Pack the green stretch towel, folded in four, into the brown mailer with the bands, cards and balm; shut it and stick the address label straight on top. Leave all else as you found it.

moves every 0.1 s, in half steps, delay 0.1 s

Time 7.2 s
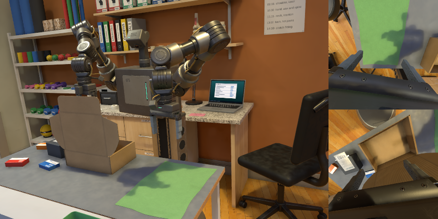C514 R405572559500600500577500436110e394477622 L498587494500600500423500564110e551498521

hold
R500494500 L500494500
R500482500e500482500 L500482500e500482500
R500466500e500464500 L500466500e500464500
R500450502e500450500 L500450502e500450500
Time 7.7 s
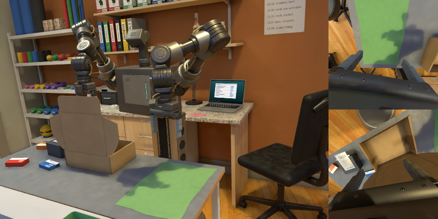C514 R405570559500600500577500436110e395476622 L498585494500600500423500564110e551497521

R500440502e501448504 L500440502e499446504
R500444502e501450504 L500444502e500450502
R500450500e502452502 L500448500e500452502
R500456500e500454498 L500454500e500454500
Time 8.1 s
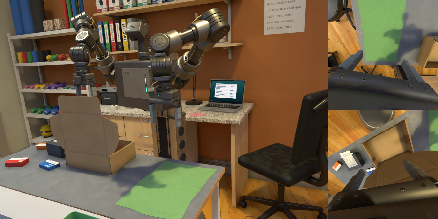C514 R405559559500600500577500436110e395466623 L498574494500600500423500564110e551487522

R500454498e500454500 L500454500e500452500
R500454500e500454500 L500456500e500454500
R500464502e497458495 L500464500e499460496
R500478502e497470495 L500478500e499472494
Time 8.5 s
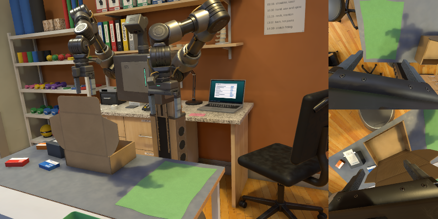C514 R405550559500600500577500436110e395457623 L498566494500600500423500564110e551478522

R500494500
hold
hold
hold
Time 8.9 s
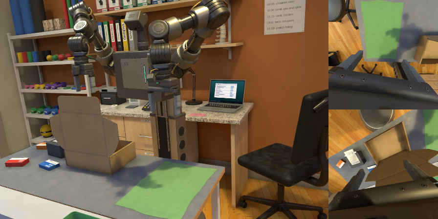C514 R405549559500600500577500436110e394454622 L498564494500600500423500564110e551475521

hold
B498500499
B490500493
B477500484
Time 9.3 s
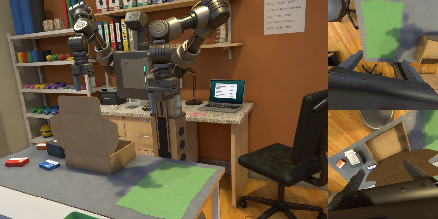C514 R405549559500600500577500436110e395454622 L498564494500600500423500564110e551475521

B463501474
R506494513 L502492511 B453501466
B444502461
B438502457
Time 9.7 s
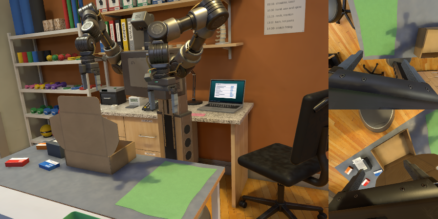C514 R410549578500600500571500430110e402454638 L496564506500600500429500570110e551475527

B437503456
B438503457
B443502461
B450502468
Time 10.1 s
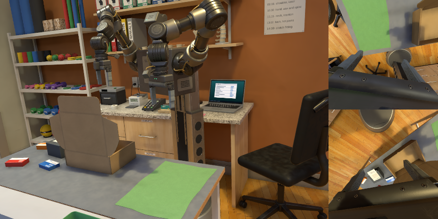C514 R420549608500600500561500421110e420454668 L496564524500600500438500579110e553475538

B462501474
B474501482
L497504495 B488500492
R493504491
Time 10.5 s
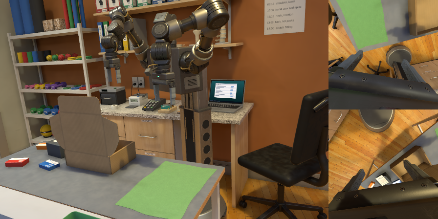C514 R428548623499600500556500417110e434454686 L498563535500600500444500583110e555475545

hold
hold
hold
hold
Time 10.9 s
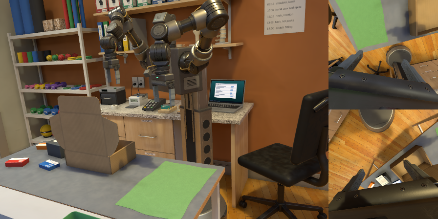C514 R427549622500600500556500417110e434454686 L497564534500600500444500583110e556475545

B500500501
B500500507
B500500516
B499500526
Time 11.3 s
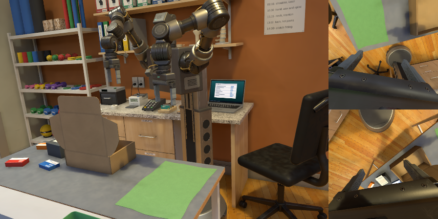C514 R428549621500600500557500418110e434454685 L499564534500600500443500582110e557475545

L504500501 B499500535
L506500501 B499500543
R504500499 B499500551
L502500498 B498500558
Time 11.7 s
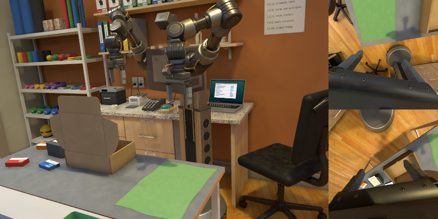C514 R436549612500600500566500424110e435454677 L516564533500600500434500575110e570475550

B498500564
R502498500 B498500570
B498500575
B497500578
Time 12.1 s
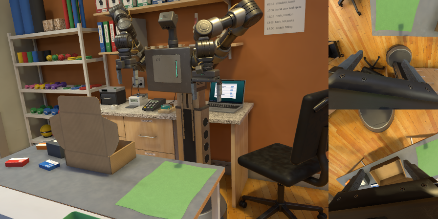C514 R453549596500600500579500439110e439454661 L547564535500600500421500561110e596475562

B497500582
L502498502 B498500583
B498500584
R500500500 B498500582
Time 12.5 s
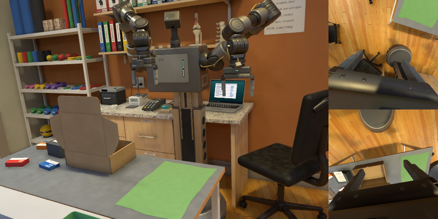C514 R477549583500600500591500460110e448454643 L584564546500600500408500540110e624475583

B497500581
B497500578
B498500575
B498500571
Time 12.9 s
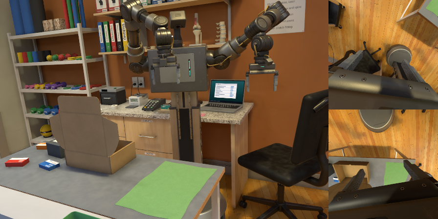C514 R504549576500600500598500482110e461454627 L616564565500600500402500518110e646475611

L498500500 B498500563
B498500556
B499500549
B499500541
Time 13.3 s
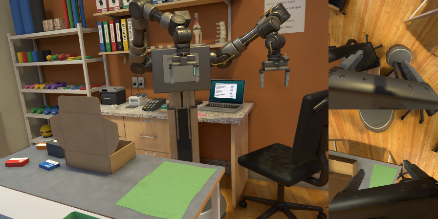C514 R525549575500600500600500501110e474454617 L637564585500600500400500499110e659475637

R496500499 L496500497 B499500533
B499500524
B499500515
R496500499 L496498497
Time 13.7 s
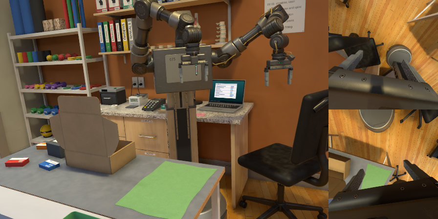C514 R535549575500600500600500510110e482454612 L646564596500600500400500490110e664475651

hold
hold
hold
hold
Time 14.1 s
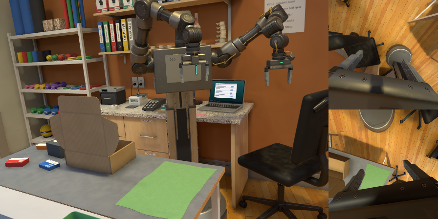C514 R535549575500600500599500510110e482454612 L645564596500600500401500490110e664475653

hold
B501500499
B508500496
B520500490
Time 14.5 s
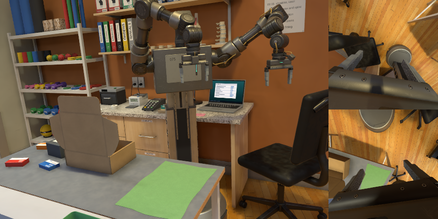C514 R535549575500600500600500510110e482454612 L646564596500600500401500490110e664475653

B535499482
B546499475
R496506485 L496504485 B555498471
B560498469
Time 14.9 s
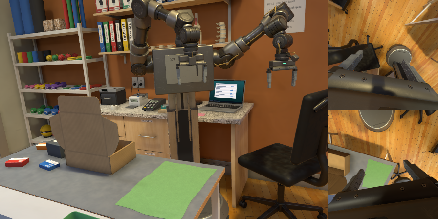C514 R530549560500600500600500504110e480454601 L642564574500600500400500495110e663475633

B562498469
B561498470
B556498472
B549499475
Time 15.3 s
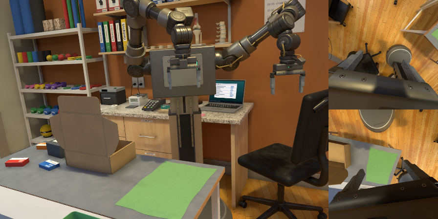C514 R518549533500600500600500495110e473454579 L631564536500600500400500505110e658475594

B539499482
R501498506 L503498507 B526500487
B512500494
hold
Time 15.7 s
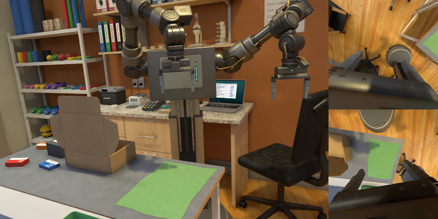C514 R511550517500600501599500490110e468454565 L624564515500600501400500510110e653475569

hold
hold
hold
hold
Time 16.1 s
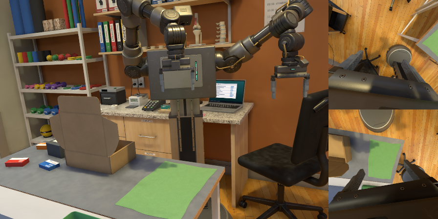C514 R512549520500600500599500490110e467454565 L625564517500600500400500510110e653475569

hold
hold
hold
hold
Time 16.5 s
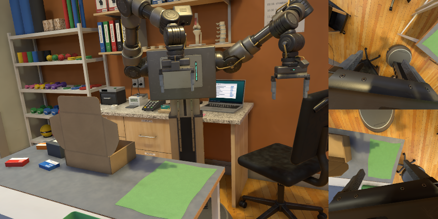C514 R512549519500600500599500490110e467454565 L624564516500600500400500510110e653475568

R500500498
R498502498500502500465
R483518503500526500500
R463538512500558500460
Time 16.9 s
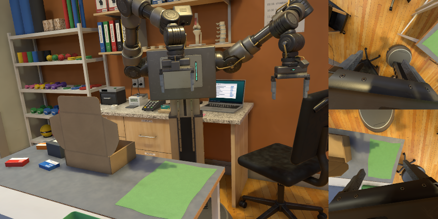C514 R512549519500600500599500488100e468454565 L624564516500600500400500510110e653475568

R449552515500580500460
R445556513500584500461
R445558513500586500500
R447556513500586500500
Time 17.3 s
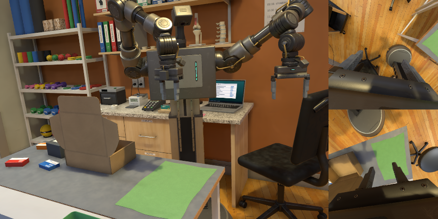C514 R502559521500600500581500441043e459457560 L624564516500600500400500510110e653475568

R449554515500586500500e435542464
R447556515500586500500e435544464
R445556513500586500500e442542470
R445556513500586500500e451536477
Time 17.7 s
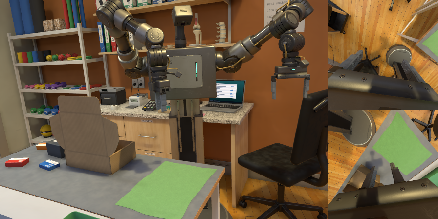C514 R492570524500600500535500406040e447465553 L625564516500600500400500510110e653475568

R449556514500586500500e451540479
R451554514500584500500e440554473
R464538510500560500500e453546480
R481518505500528500500
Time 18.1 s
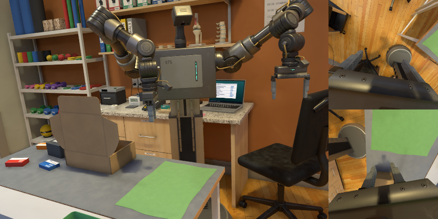C514 R482581526500600500479500402040e436473548 L625564516500600500400500510110e653475568

hold
hold
hold
hold
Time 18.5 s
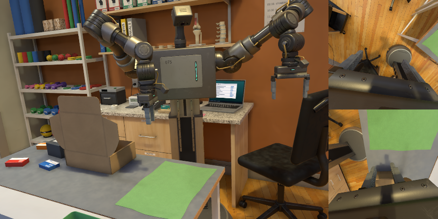C514 R481582526500600500473500404040e433476547 L624564516500600500400500510110e653475568

hold
hold
L504500503
L511500504500498502500
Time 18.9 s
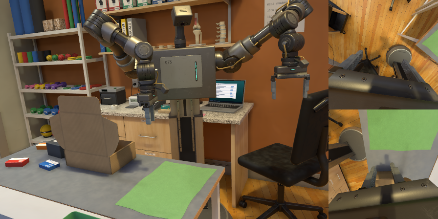C514 R481582526500600500473500404040e433476547 L624564516500600500400500510110e653475568

L517500507497496504500
L523500508497494506500e524510526
L526502513495494507500e528512535
L530504515494494509500e534518540
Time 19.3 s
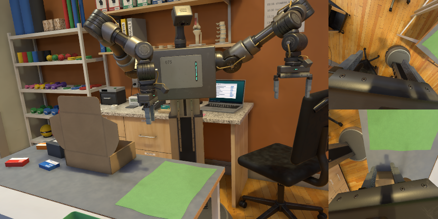C514 R481582526500600500473500404040e433476547 L628564518497600499400497507110e656476572

L531506518496494511500e537526543
L533512518496494513500e541532546
L531518520495494515500e542540548
L527522521493494515500e546550551
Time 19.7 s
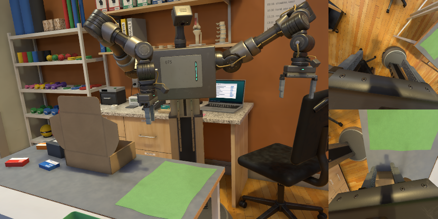C514 R481582526500600500473500404040e433476547 L634566521489599495401489503110e663481580

L521528522493494519500e546560551
L512536522494496521500e546570549
L501542520494500523500e542578542
L489548514494504525500e539588533
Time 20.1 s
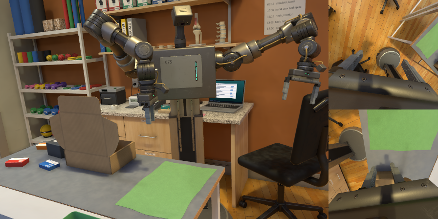C514 R481582526500600500473500404040e433476547 L638572525476597490403476501110e672492590

L472552509493506527500
L457554503493510529500e528602513
L440554498491514529500e518608499
L422552491491520531500e513616484
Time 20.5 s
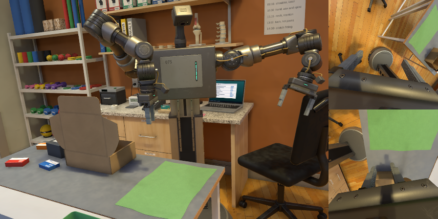C514 R481582526500600500473500404040e433476547 L632582527458590487409459508110e679510595

L403546485491524531500
L389538483489528529500e494604452
L375530481487532526500e482594440
L364518479484538524500e471586422
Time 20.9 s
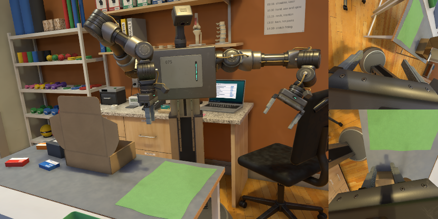C514 R481582526500600500473500404040e433476547 L613591524439579489422443525110e680533590

L357508481484542522500e459576406
L354498487482546519500e451558398
L355492493483548513500e441542392
L360488500482548509500e434522387
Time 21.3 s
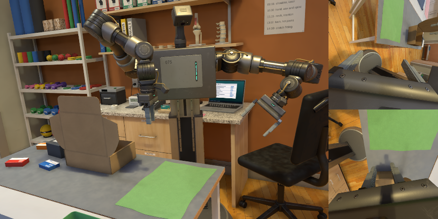C514 R481582526500600500473500404040e433476547 L585592520427569501442438552110e673547573

L369484508481548503500e428502388
L378482513480550499500e422484389
L391482520479550494500e419466395
L403484522477550490500e416448400
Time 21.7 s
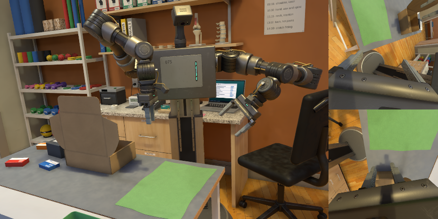C514 R481582526500600500473500404040e433476547 L560589521430569517464445576110e659549551

L419486523476546486500e414438410
L431488521475546481500e410424420
L446490517475544479500e411418430
L461492514475540478500e416414443
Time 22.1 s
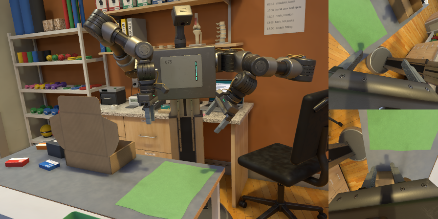C514 R481582526500600500473500404040e433476547 L544587525444579525486461591110e643538532

L474494510474536475500e416408457
L485496504474534475500e422406468
L494496497474532473500e425406477
L501494492476528474500e431410486
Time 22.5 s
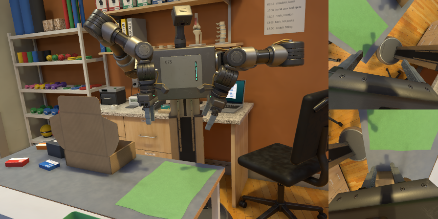C514 R481582526500600500473500404040e433476547 L540586527464591522505478597110e627520523

L508494489478524474500e432414494
L513492486480520476500e441422502
L515492484480518476500e444428505
L517490485481514479500e452438508
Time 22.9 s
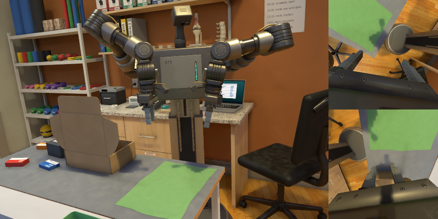C514 R481582526500600500473500404040e433476547 L541585524483598513518491598110e614504521

L517490485485512481500e458448509
L515490484487510483500e466454510
L515490486488508488500e472462511
L510492490492506490500e480472509
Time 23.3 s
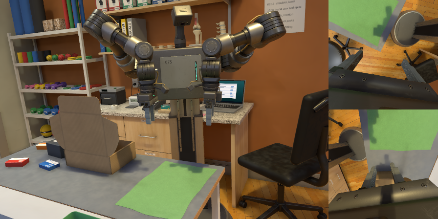C514 R481582526500600500473500404040e433476547 L544583521496600503525498597110e605493523

L507494493495504493500e487482506
hold
L502500498
hold
